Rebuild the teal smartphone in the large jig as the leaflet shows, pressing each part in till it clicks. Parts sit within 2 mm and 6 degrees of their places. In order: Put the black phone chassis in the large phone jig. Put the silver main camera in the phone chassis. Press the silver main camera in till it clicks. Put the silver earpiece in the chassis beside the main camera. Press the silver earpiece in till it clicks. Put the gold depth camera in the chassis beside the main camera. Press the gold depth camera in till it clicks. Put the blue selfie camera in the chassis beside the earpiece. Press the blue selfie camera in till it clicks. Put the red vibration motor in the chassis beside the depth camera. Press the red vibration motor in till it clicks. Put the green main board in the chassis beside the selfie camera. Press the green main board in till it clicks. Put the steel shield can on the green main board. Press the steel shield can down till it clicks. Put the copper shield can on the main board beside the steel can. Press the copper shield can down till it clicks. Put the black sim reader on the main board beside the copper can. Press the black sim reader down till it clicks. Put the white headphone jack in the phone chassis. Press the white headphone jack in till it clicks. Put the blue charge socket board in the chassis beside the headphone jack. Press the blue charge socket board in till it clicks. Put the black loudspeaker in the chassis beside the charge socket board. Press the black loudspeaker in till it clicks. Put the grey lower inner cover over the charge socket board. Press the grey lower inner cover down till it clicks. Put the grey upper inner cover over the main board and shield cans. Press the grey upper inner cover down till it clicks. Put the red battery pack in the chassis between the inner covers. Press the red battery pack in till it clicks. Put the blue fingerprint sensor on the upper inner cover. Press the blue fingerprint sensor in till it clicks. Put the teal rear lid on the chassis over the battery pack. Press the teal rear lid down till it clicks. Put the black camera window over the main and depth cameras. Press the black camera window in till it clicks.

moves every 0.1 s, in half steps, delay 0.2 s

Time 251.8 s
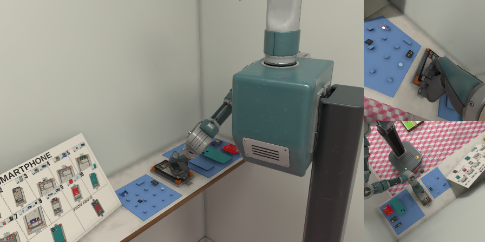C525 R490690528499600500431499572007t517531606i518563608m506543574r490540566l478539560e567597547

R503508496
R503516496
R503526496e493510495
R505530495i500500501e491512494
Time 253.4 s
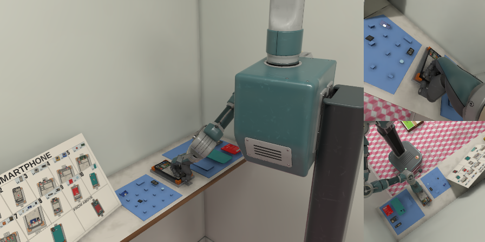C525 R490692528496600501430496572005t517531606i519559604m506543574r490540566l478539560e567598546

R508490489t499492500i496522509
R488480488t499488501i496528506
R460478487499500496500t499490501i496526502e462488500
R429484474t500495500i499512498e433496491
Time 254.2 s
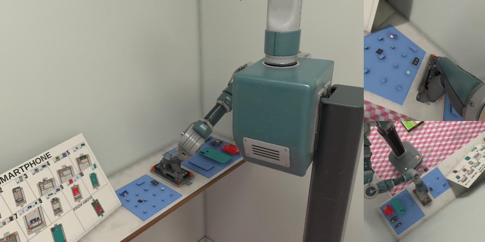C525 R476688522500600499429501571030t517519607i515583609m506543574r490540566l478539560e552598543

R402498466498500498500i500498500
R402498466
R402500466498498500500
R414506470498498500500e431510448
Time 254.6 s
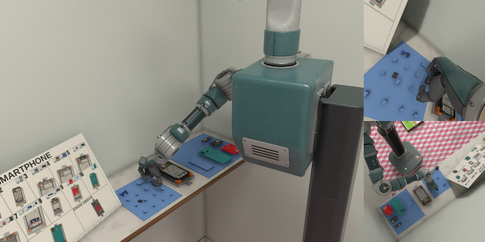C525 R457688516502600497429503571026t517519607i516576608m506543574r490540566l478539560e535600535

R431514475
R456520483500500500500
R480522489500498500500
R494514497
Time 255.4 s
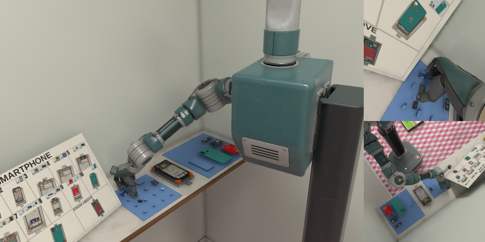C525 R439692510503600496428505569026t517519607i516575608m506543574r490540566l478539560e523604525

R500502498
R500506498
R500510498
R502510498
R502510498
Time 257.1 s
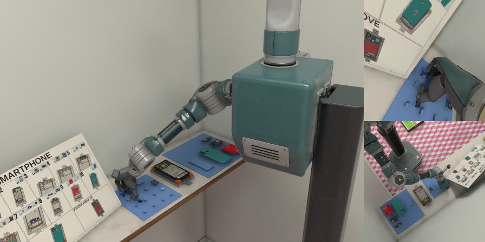C525 R440695509502600496428504569026t517519607i516576607m506543574r490540566l478539560e523606524

R502492498
R500484500
R498478502
R496482499i500500499
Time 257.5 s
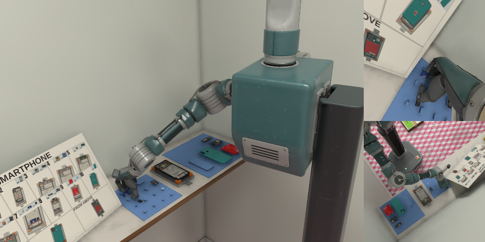C525 R440694509503600496428505569026t517519607i516575608m506543574r490540566l478539560e524605525

R498492498e494490501
hold
hold
hold
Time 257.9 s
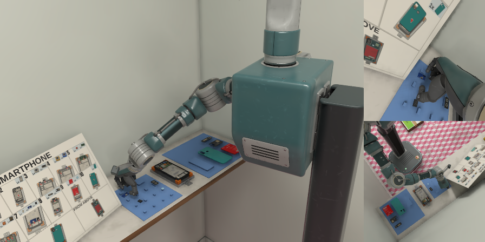C525 R439692510503600496428505569025t517519607i516575607m506543574r490540566l478539560e523603525

R500494498500498498500t499494504i499506504
R501488496498496498500t499489511i499511512
R504480490496496497500t499487515i499516517
R507478483496494497500t501486513i500510512
R510480473497492495500t500491507i500507505
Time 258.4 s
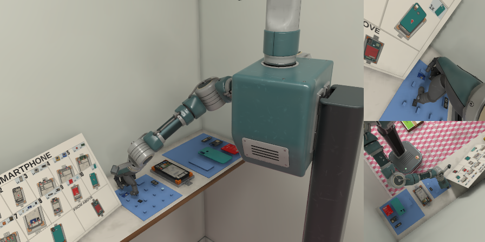C525 R439690509504600495427506568038t516511615i515584617m506543574r490540566l478539560e523602526

R514488466497492495500t500497502i500502501
R514494464497492495500t500499500
R513498468497492495500t499499500
R510498477497494495500
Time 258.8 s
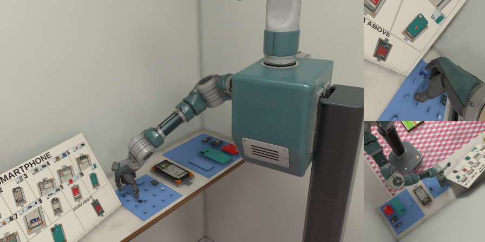C525 R442687504507600493424510564053t516501624i515594625m506543574r490540566l478539560e524600527

R507500483498496498500
hold
R501500494500498500500
hold
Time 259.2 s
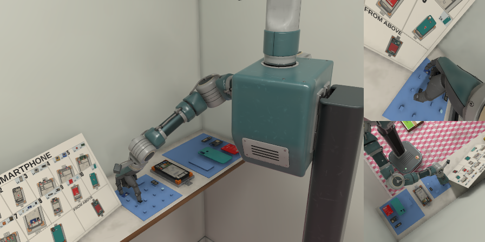C525 R443687500509599492422512561055t515499624i515594625m506543574r490540566l478539560e524600527

hold
hold
R501502496
R501506496
R501512496
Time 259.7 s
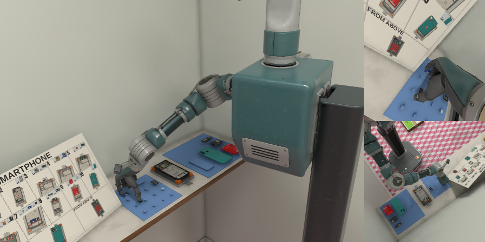C525 R443687500509599492421512560055t515499624i515594625m506543574r490540566l478539560e524600527

R502516498500500498500
R503516496
R502514498500500500500e497502495
R505508505
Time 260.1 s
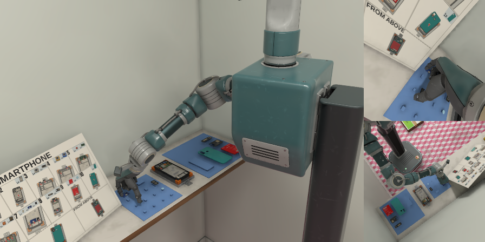C525 R443690500510599491421513560055t515499624i515594625m506543574r490540566l478539560e523602526

R510502512
R516500515
R516500515
R509500509
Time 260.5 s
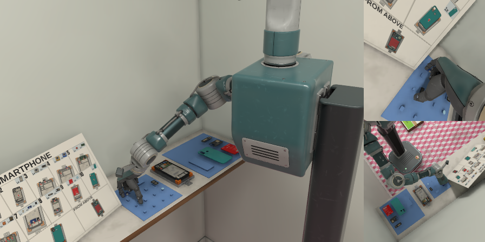C525 R445691502509599491421513560055t515499624i515594625m506543574r490540566l478539560e525602528

hold
R500496498
R501490496i500501500
R499478494
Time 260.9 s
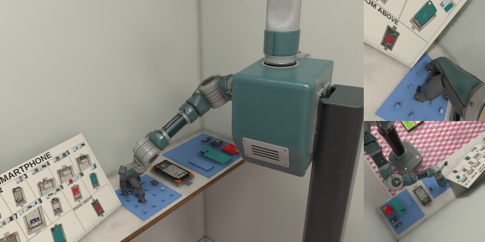C525 R446691503509599491421513560054t515499624i515594625m506543574r490540566l478539560e526601529

R497470493
R497474495
R499488496
hold
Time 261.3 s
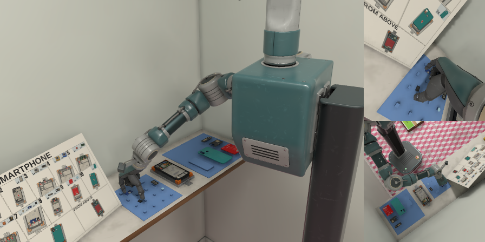C525 R446686503509599491421513560055t515499624i515595625m506543574r490540566l478539560e526599530

hold
hold
R500500500500490500500t500503500i500497500
R500500502498480502500t500506498i500491494
R497498508497470504500t500510492i500488487e510486514
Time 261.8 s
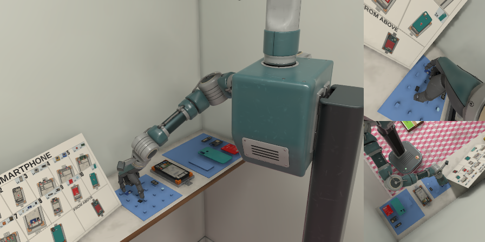C525 R446686503510599491421513560055t515499624i515595625m506543574r490540566l478539560e526599530

R494498509497466504500t501512484i501488483e508482513
R494498513497462504500t501510485i501490488
R492500511495460503500t501510490i501491495
R494500513495460503500t500504496i500497499
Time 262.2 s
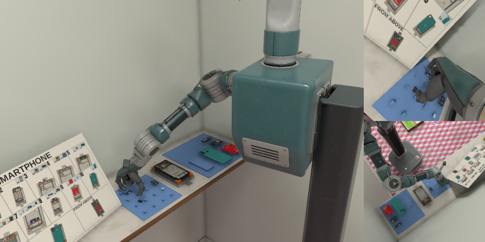C525 R445686505510599492410512542033t516513613i516579610m506543574r490540566l478539560e528596532

R492500513497460504500t500503499i500497500
R492498513497460504500i500499500
R492498513495460503500t500504499i501495499m500500499l501500499
R493498515495460503500t500501500i500499500m500500501l501500500e488482498
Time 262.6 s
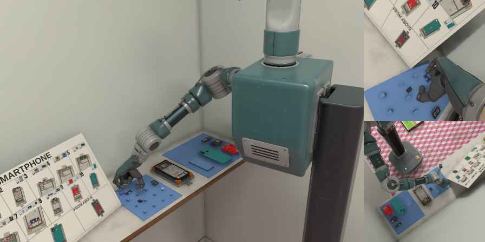C525 R443686508510599492402511515024t516519607i517573608m506543574r490540566l478539560e529593534

R492500515497460504500t500502499i500497499m500500501
R492500513497460504500t501508498i501493498m500500498r500500498l500500498
R494502511497460504500t501501500i500501500m500501500r500500501l500500501
R496504512495460503500t500499501m500500501r500500501l500500501
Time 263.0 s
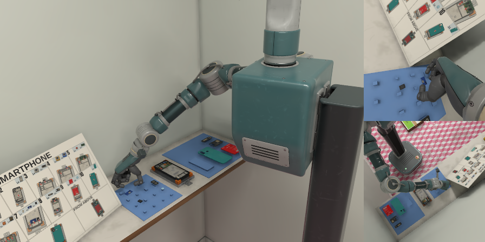C525 R441687511509599493401509488020t516522606i517569607m506543574r490540566l479539559e528593533

R494506509495460503500l500500501
R495510507495460503500
R495512505497458504500
R497512504497458506500
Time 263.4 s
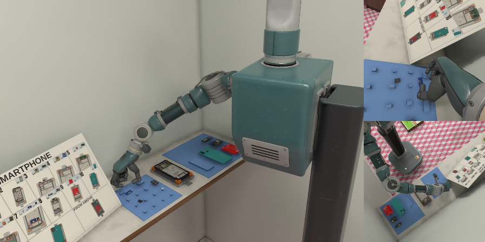C525 R440687514509599492408506462019t517523607i517571607m506543575r490540566l479539560e529602530

R500510500497460506500
R502508498497466504500
R501504496498474502500
R501500496500484502500
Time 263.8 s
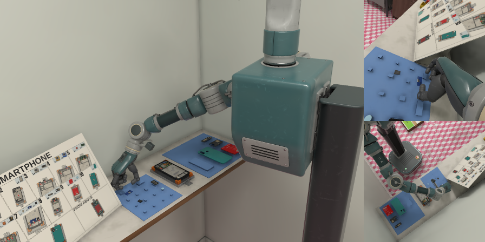C525 R439690516508599493422502438020t516522607i517571607m506543575r490540566l479539560e524608523

hold
hold
hold
hold
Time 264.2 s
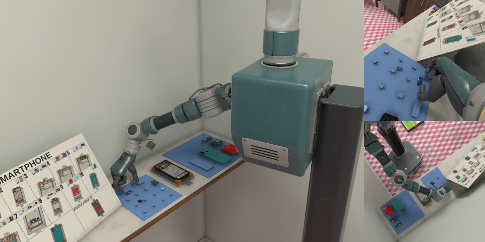C525 R439691515508599493428501431020t516522607i517571607m506543575r490540566l479539560e522609521

hold
R503508496
R503518496
R503530496
R501532496500502500500
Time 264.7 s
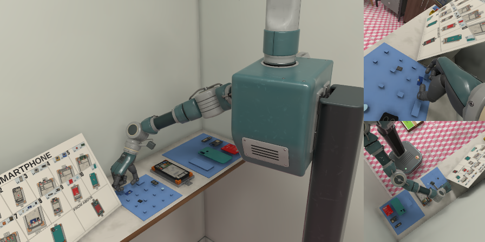C525 R439692516508599493428501431020t516522607i517571607m506543575r490540566l479539560e521610519

R503526494
R503514496
hold
hold
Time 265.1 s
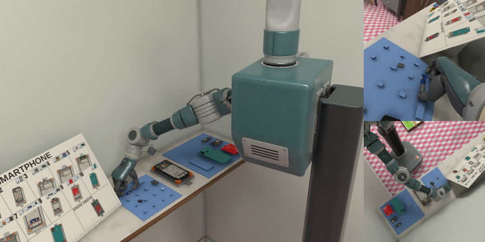C525 R439697515508599493427501431020t517522606i517571607m506543575r490540566l479539560e518612514

Ri499501501
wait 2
Rt501505500i500496501
R503502496
hold
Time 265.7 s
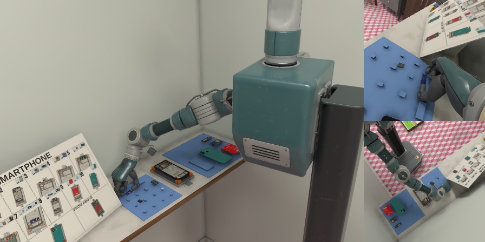C525 R439697516508599493427501431020t517523606i517571607m506543575r490540566l479539560e518612513

Ri500495500
Ri500498500
Rt499499499m500500499r500500499
R506502501t500501499i501497499m500500497r500500497l500500497
